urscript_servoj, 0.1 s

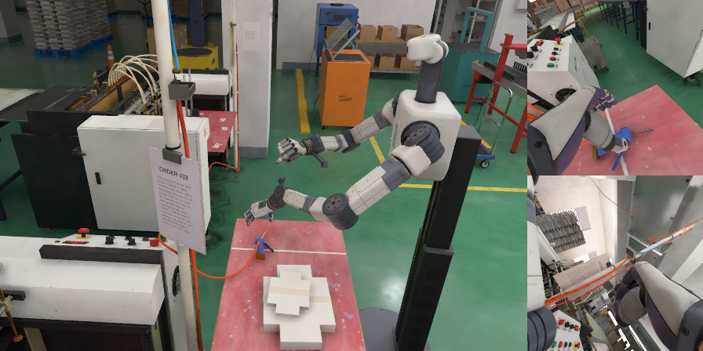R joints 41 22 -59 106 -2 -12 18, 562 119 1272, 74 55 -39, -5 62 78, 0, tips 21 44 80, 18 47 124, 6 44 74, -10 40 66, -22 39 60. L joints 49 23 -76 73 25 -42 78, 639 52 950, 3 -34 -94, -99 -10 0, 74, tips 15 -2 125, 21 -91 126, 4 -92 125, -12 -92 121, -28 -93 108. Torso joints 927. Base. Camera 368 1502 1957, 16 -87 -47, -98 -19 2
servoj([0.7195, 0.3812, -1.0250, 1.8574, -0.0387, -0.2153, 0.3216]) # right
rq_move(255) # right
set_thumb([0.021, 0.044, 0.080]) # right
set_index([0.018, 0.047, 0.124]) # right
set_middle([0.006, 0.044, 0.074]) # right
set_ring([-0.010, 0.040, 0.066]) # right
set_little([-0.022, 0.039, 0.060]) # right
servoj([0.8490, 0.4100, -1.3263, 1.2658, 0.4402, -0.7339, 1.3573]) # left
rq_move(57) # left
set_thumb([0.015, -0.002, 0.125]) # left
set_index([0.021, -0.091, 0.126]) # left
set_middle([0.004, -0.092, 0.125]) # left
set_ring([-0.012, -0.092, 0.121]) # left
set_little([-0.028, -0.093, 0.108]) # left
set_torso([0.927])
set_base([0.000, 0.000, 0.0000])

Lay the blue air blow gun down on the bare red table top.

halt
